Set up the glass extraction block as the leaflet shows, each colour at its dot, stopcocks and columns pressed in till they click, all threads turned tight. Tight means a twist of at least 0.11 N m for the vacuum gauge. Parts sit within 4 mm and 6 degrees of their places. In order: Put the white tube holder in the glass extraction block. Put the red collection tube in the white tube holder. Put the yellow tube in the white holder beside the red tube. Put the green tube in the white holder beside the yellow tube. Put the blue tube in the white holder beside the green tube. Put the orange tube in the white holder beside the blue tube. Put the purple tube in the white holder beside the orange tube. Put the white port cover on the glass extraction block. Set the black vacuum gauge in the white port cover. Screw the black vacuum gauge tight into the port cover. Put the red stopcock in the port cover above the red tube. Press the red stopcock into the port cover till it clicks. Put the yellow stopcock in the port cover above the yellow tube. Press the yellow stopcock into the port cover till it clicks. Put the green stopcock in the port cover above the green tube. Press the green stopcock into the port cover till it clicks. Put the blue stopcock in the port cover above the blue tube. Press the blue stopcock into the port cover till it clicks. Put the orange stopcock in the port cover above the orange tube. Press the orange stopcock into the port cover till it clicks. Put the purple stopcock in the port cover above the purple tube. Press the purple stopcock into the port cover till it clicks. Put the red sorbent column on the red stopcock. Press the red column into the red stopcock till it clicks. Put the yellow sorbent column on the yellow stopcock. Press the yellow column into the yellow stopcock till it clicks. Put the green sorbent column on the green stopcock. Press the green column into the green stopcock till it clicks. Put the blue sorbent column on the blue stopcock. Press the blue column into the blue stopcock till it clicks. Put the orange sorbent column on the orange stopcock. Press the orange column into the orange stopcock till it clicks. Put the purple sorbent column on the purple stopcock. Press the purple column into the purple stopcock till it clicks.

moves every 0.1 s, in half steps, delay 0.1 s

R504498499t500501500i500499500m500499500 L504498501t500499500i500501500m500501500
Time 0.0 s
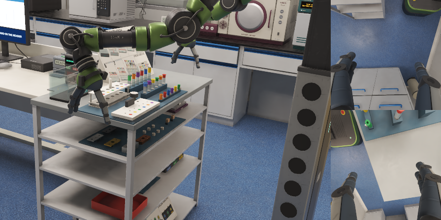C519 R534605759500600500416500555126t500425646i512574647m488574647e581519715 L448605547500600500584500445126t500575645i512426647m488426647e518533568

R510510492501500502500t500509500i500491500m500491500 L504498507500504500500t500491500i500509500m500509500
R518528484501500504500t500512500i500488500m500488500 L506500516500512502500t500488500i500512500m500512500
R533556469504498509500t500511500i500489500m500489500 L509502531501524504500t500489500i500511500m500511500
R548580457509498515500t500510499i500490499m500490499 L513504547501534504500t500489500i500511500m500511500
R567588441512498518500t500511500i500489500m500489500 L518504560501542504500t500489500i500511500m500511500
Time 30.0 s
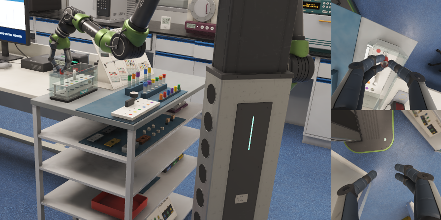C519 R603674636500600500468500595039t500471645i512528647m488528647e618565587 L393603673504600497401504516005t500512645i512489647m488491646e471560613

L502536499
hold
hold
hold
hold
Lt500495498i500504498m500504498
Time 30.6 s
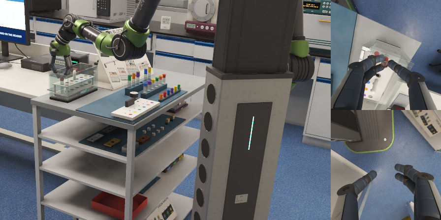C519 R603674636500600500468500595039t500471645i512528647m488528647e618565587 L393609673504600498401504516005t500512645i512489647m488491646e472561613

L502496499t500500499i500500499m500499499
L504496499t500505500i500495500m500494500
L505492497t500507501i500493500m500492500
L506476500i500493500m500492500
L510456502i500496500m500495500
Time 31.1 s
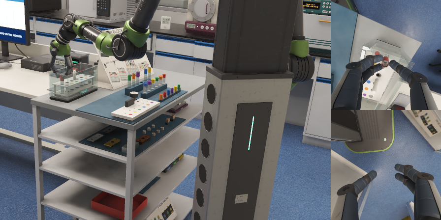C519 R603674636500600500468500595039t500471645i512528647m488528647e618565587 L394608673504600498401504516016t500517645i512484646m488485646e472561613

L526444519500502500500t500501500m500498500
L550442538500506500500
L578452559500510500500
L597464574502510500500
L607480583502512500500
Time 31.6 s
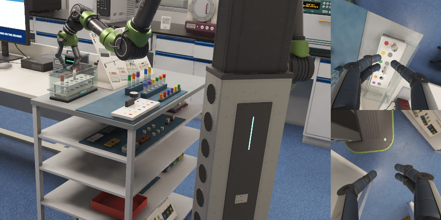C519 R603674636500600500468500595039t500471645i512528647m488528647e618565587 L403598680503600498402504519021t500519645i512482646m488482646e474561615

L610488586502512500500
L612494586500512500500
L610498586502512500500
L610502586502512500500
L611504584502512500500
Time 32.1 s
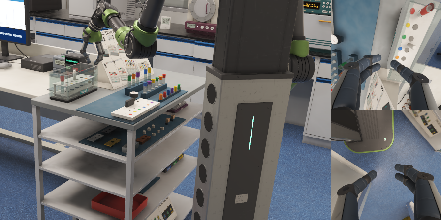C519 R603674636500600500468500595039t500471645i512528647m488528647e618565587 L426596698502600498404503528021t500519645i512482646m488482646e482561621

L610506586502512500500
L610506586502512500500
L610508586502512500500
L611510584502512500500
L611510584502512500500
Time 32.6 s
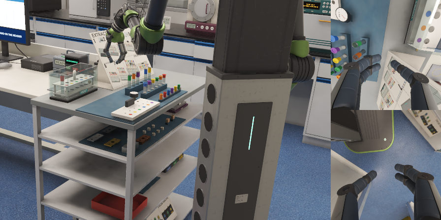C519 R603674636500600500468500595039t500471645i512528647m488528647e618565587 L449598717501600499407502536021t500519645i512482646m488482646e489558629

L609512583502512500500
L608512585502512500500
L608514585502512500500
L607514583502512500500
L602512578502512500500
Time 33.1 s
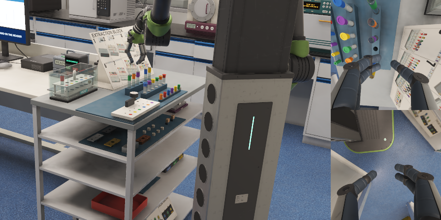C519 R603674636500600500468500595039t500471645i512528647m488528647e618565587 L472601736501600499410501544021t500519645i512482646m488482646e496551641

L583512562502510500500
L562510547
L535506525
hold
hold
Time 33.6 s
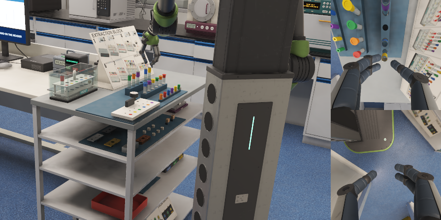C519 R603674636500600500468500595039t500471645i512528647m488528647e618565587 L487604747500600499413500549021t500519645i512482646m488482646e503541652

hold
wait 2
L499500498
L497500497
hold
hold
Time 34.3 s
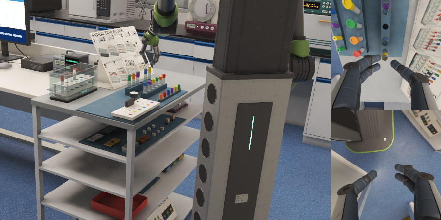C519 R603674636500600500468500595039t500471645i512528647m488528647e618565587 L487604747500600500413500549021t500519645i512482646m488482646e503541652

hold
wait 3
L501514496500502500500
L501528496
L501540496
L500538498
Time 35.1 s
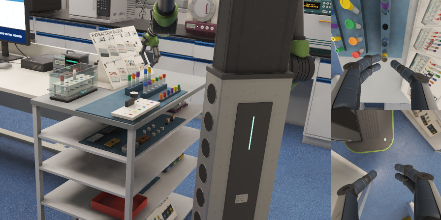C519 R603674636500600500468500595039t500471645i512528647m488528647e618565587 L487605747500600500413500549021t500519645i512482646m488482646e503541652

L500528498
hold
hold
hold
Lt500496500i500503500m500503500
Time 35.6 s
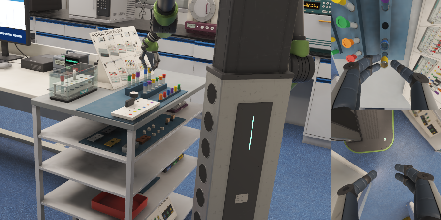C519 R603674636500600500468500595039t500471645i512528647m488528647e618565587 L487611747500600500413500550021t500519645i512482646m488482646e503540653

Lt500495500i500504500m500504500
Lt500495500i500504500
Lt500495500i500504500m500504500
Lt500495500i500504500m500504500
Lt500495500i500504500m500504500
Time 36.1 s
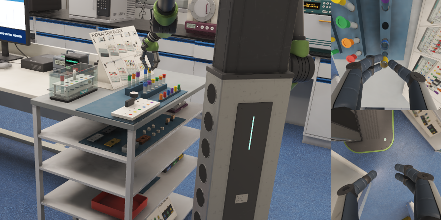C519 R603674636500600500468500595039t500471645i512528647m488528647e618565587 L487611747500600500413500550010t500513645i512486646m488486646e503540653

Lt500501500i500502500m500501500
Lt500497498i500502499m500502499
Lt500493497i500504498m500504498
hold
L499494498
L499476498i500505499m500504499
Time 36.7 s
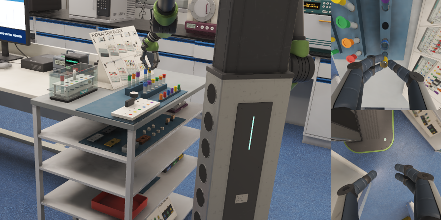C519 R603674636500600500468500595039t500471645i512528647m488528647e618565587 L487611747500600500413500550006t500511645i512487646m488487646e503540653

L499452496i500505498
L499420496t500495498
L497396495
L485380488500498500500
L469378476500496500500
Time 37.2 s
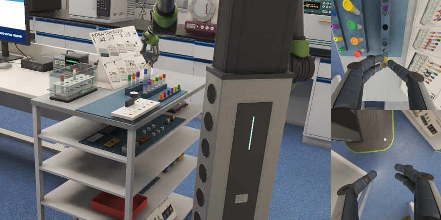C519 R603674636500600500468500595039t500471645i512528647m488528647e618565587 L486600747500600500413500550006t500511645i512488646m488487646e503542651

L447390458500494500500
L428408442500492500500
L410430432498490500500
L399446425498488500500
L394462421498488500500
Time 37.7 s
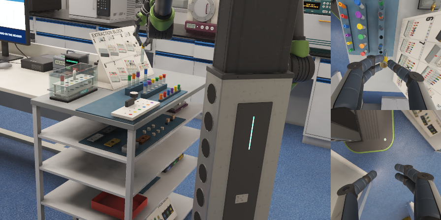C519 R603674636500600500468500595039t500471645i512528647m488528647e618565587 L475578739500600501411500546006t500511645i512488646m488487646e498546647

L393474419498488500500
L393484417500488500500
L393490417500488500500
L391496417500486502500
L391500419498486501500
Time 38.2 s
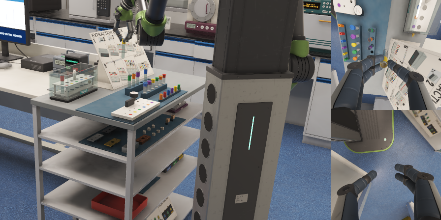C519 R603674636500600500468500595039t500471645i512528647m488528647e618565587 L453573722501600501407500538006t500511645i512488646m488487646e489552638

L391504419498488501500
L393508419500488500500
L393510417500488500500
L393514417500488500500
L393514419500488502500
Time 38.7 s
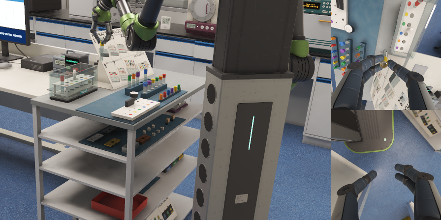C519 R603674636500600500468500595039t500471645i512528647m488528647e618565587 L429574705501600500404501529006t500511645i512488646m488487646e480556630

L395518420500488502500
L395520420500488500500m500505498
L398524422500488500500
L412526432500488500500
L429530445500490502500
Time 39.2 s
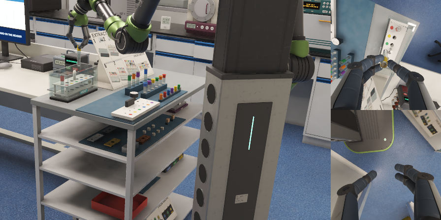C519 R603674636500600500468500595039t500471645i512528647m488528647e618565587 L406578688501600500402501520006t500511645i512488646m488487646e472557622

L457538464
L480548481
L496554493
L501554496
L502538499
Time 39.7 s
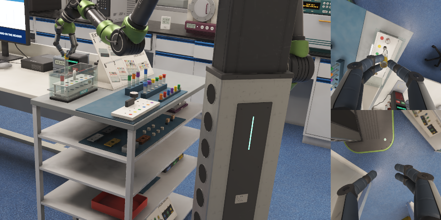C519 R603674636500600500468500595039t500471645i512528647m488528647e618565587 L396587681500600500401501516006t500511645i512488646m488487646e470558618

hold
hold
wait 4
L504496499
hold
hold
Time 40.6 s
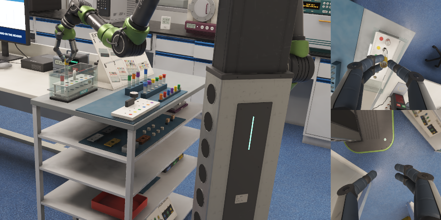C519 R603674636500600500468500595039t500471645i512528647m488528647e618565587 L397592681500600500401500516006t500511645i512488646m488487646e471559617

hold
hold
L502498499
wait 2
L500510498499500498500
L499524498495500495500
L499534498
L500538500497500495500
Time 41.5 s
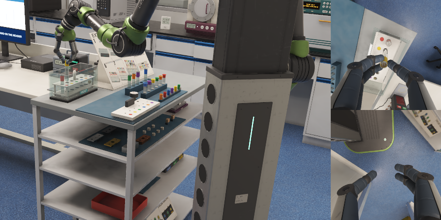C519 R603674636500600500468500595039t500471645i512528647m488528647e618565587 L397594681502600498401502516006t500511645i512488646m488487646e471559618

L502546499
L502554499
L502558499
L502552499
L502536499
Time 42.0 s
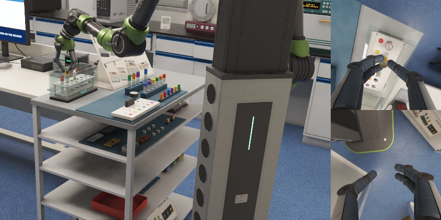C519 R603674636500600500468500595039t500471645i512528647m488528647e618565587 L397605681504600497401504516006t500511645i512488646m488487646e471559617

hold
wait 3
Lt500497499i500503499m500504499
L502496499t500499500i500501500m500501500
L505496497t500501500i500499500m500499500
L505490497t500502500i500498500m500498500
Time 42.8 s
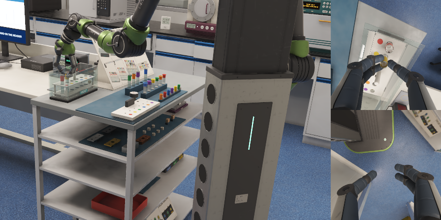C519 R603674636500600500468500595039t500471645i512528647m488528647e618565587 L397609681504600498401504516007t500511646i512487646m488487647e471559617

L507474498t500503500i500497500m500497500
L510454501502502500500t500504500i500496500m500495500
L531440508501506502500t500506500i500496500
L560440517502512500500i500498500m500498500
L594454528500518500500
